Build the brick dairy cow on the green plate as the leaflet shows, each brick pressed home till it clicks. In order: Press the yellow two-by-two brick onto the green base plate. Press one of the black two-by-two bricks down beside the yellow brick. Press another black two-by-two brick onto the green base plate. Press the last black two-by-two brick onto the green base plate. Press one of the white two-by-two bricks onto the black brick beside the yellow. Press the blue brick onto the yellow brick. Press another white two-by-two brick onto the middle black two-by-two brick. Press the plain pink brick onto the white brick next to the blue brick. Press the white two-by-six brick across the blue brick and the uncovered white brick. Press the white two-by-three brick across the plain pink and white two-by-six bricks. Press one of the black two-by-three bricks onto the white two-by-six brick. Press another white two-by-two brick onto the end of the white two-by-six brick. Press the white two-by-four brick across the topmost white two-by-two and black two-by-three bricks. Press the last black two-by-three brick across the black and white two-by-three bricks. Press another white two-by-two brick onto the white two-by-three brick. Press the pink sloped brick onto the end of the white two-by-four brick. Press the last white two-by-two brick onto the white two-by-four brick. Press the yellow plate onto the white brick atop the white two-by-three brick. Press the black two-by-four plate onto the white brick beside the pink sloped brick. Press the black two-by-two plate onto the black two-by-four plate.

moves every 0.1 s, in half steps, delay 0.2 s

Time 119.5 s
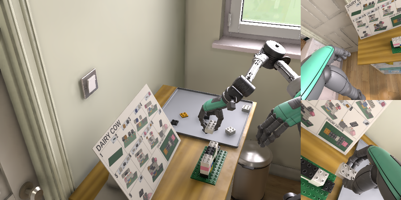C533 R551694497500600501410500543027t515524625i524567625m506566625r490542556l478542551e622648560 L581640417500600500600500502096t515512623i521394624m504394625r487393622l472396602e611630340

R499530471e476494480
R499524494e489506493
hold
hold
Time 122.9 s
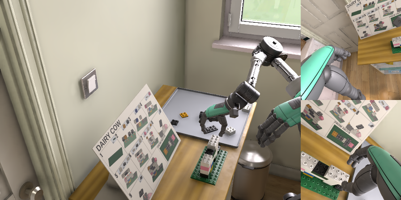C533 R552692491500600501412500548047t515515624i524577625m507577625r490542558l478541552e615641553 L581640417500600500600500502096t515512623i521394624m504394625r487393622l472396602e611630340

R503514564500540500500m499501500r500498503l500500502
R504518561500540498500r500499503
R504518561500540498500l500500502
R502518560502540500500
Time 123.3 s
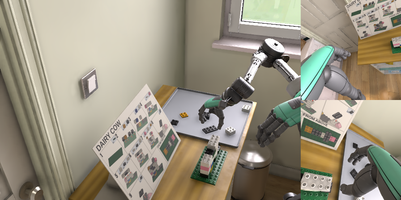C533 R552694505500600500428500570057t515511624i524582625m506583625r490539563l478540557e619645558 L581640417500600500600500502096t515512623i521394624m504394625r487393622l472396602e611630340

R502518562502540500500r500501501l500500502
R504518563500540500500r500501501
R504518561500540500500
R504518561502540500500r500500501
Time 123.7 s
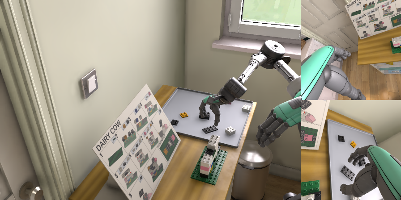C533 R553698518501600500451500587057t515511624i524582625m506583625r490540565l478540559e621647560 L581640417500600500600500502096t515512623i521394624m504394625r487393622l472396602e611630340

R502518560502540500500
R504518561500540498500e510494502
R504518561500540498500e509484498
R502516560500540500500e509478496
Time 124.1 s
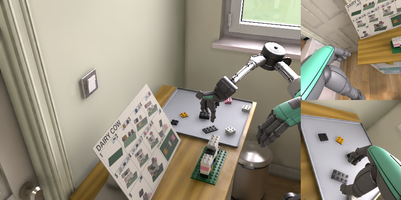C533 R554702530500600500477500597057t515511624i524582625m506583625r490540566l478540559e623651562 L581640417500600500600500502096t515512623i521394624m504394625r487393622l472396602e611630340

R502518560502540500500e505480495
R502518560502538500500e506476493
R504520561500538500500e502474490
R505526567500536500500e503484495
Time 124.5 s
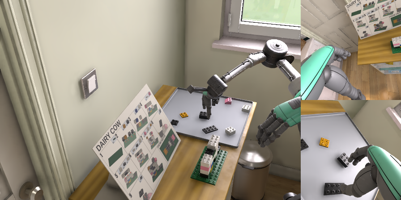C533 R555705543501600500505500600057t515511624i524582625m506583625r490540566l478540559e625647561 L581640417500600500600500502096t515512623i521394624m504394625r487393622l472396602e611630340

R504530571500530500500
R503532556502520500500
R502530535502510500500
R501518515
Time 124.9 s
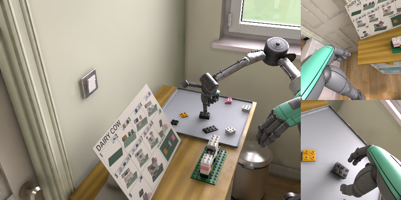C533 R556711556501600500528500596057t515511624i524582625m506583625r490540566l478540559e626645561 L581640417500600500600500502096t515512623i521394624m504394625r487393622l472396602e611629340

hold
hold
hold
R500516498498498500500t500503500i500497500m500497500
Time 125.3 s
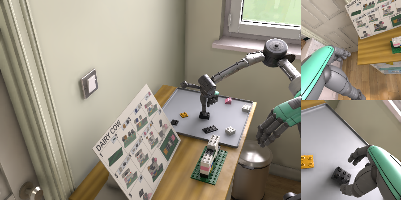C533 R556714559501600501531499595057t515511624i524582625m506583625r490540566l478540559e626647561 L581640417500600500600500502096t515512623i521394624m504394625r487393622l472396602e611629340

R503532497t500505500i500495500m500495500
R502536499t500505500
R502528500t500505500i500496500m500495500
R500516500t500504500i500496500m500495500
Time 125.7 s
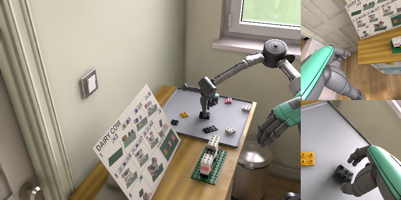C533 R556718559501600500530500596050t515514624i524578625m506579625r490540566l478540559e626647562 L581640417500600500600500502096t515512623i521394624m504394625r487393622l472396602e611629340

Rt500504500i500496500m500495500
Rt500504500i500496500m500495500
Rt500504500i500496500m500495500
Rt500504500i500497500m500495500
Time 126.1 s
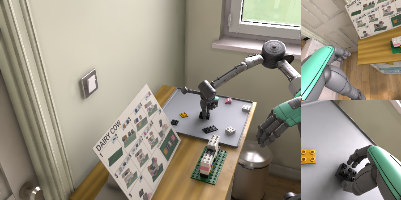C533 R556721559501600500530500595039t515519624i524573625m506573625r490540566l478540559e625648562 L581640417500600500600500502096t515512623i521394624m504394625r487393622l472396602e611629340

R500496500t500504500i500497500m500495500
R500480500t500505500i500497500m500495500
R501462496500498500500t500500499i500497501m501500500
R498442473500492502500t500499500i500497501
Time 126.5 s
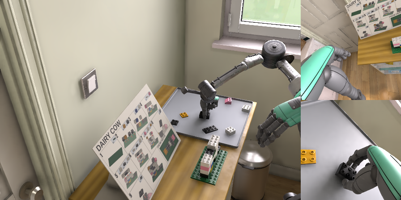C533 R556721559501600500530500595030t515523625i524569625m506567625r490540566l478540559e625648562 L581640417500600500600500502096t515512623i521394624m504394625r487393622l472396602e611629340

R495434450500484500500i500495500
R492440430500474500500
R491454422500466500500t501506499i500498499m499497499r500500499
R490466420500460500500t501512498i499497499m499495499r500500497l501500498
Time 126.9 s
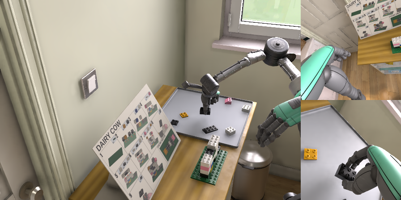C533 R555709552500600500522500597031t515521625i524566626m507568625r490540566l478540559e626645561 L581640417500600500600500502096t515512623i521394624m504394625r487393622l472396602e611629340

R491474422500460500500t501514497i499495498m499495498
R491476424498460500500r500500497l501501497
R491476424498460500500i499493498m500494498r500500497
R491476422500460500500r500500497l500500498
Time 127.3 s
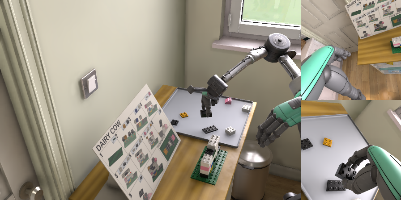C533 R553703536500600500495500600027t515524624i524566625m506566625r490540564l479540557e624639557 L581640417500600500600500502096t515512623i521394624m504394625r487393622l472396602e611629340

R491476422500460500500r500500497l500500498
R491476424498460500500
R491476424498460500500r500501497l500501498
R491476424500460502500
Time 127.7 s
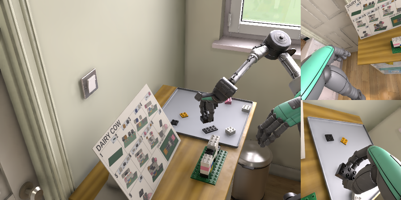C533 R551698521501600501468500595027t515524624i523566625m506566625r490540560l479540555e622633553 L581640417500600500600500502096t515512623i521394624m504394625r487393622l472396602e611629340

R491476424500460502500
R491476424500460500500r500501498l500501498e486486480
R491476424498460500500
R491476424498460500500
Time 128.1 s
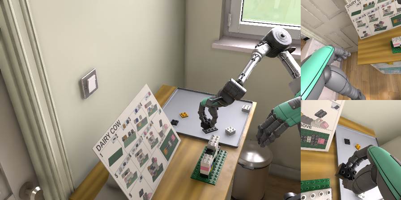C533 R549693505501600501443500582027t515524624i523566625m506566625r490541558l478541553e619629548 L581640417500600500600500502096t515512623i521394624m504394625r487393622l472396602e611629340

R491476422498460500500r499502499
R490484420500460502500
R490496418500460502500e469502476
R491522424500468500500e452524485
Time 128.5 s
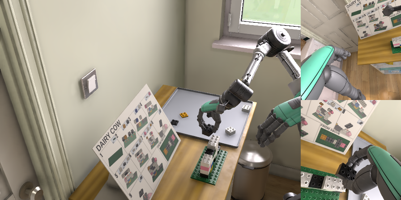C533 R547689489501600501422501562027t515524624i523566625m506566625r490543556l478542551e616625543 L581640417500600500600500502096t515512623i521394624m504394625r487393622l472396602e611630340

R492546439498476500500e445538489
R494554464498486500500e458532494
R497544485e478520499
R500524498
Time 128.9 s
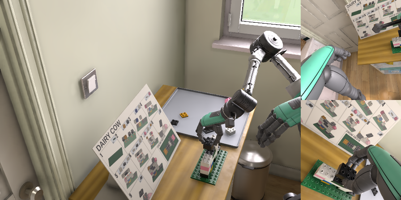C533 R545694475501600501410501544027t515524624i523566625m506566625r490543556l478542551e607628539 L581640417500600500600500502096t515512623i521394624m504394625r487393622l472396602e611630340

hold
hold
hold
R505502503501500506500
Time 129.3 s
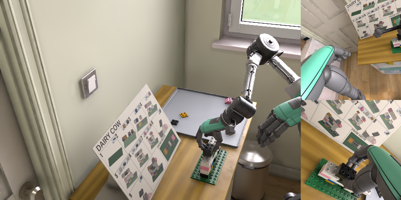C533 R545699474501600501410501543027t515524624i523566625m506566625r490543556l478542551e604631538 L581640417500600500600500502096t515512623i521394624m504394625r487393622l472396602e611630340

R507502506502500511500
R507502506500500508500
R503504503
R500508500
R500508500
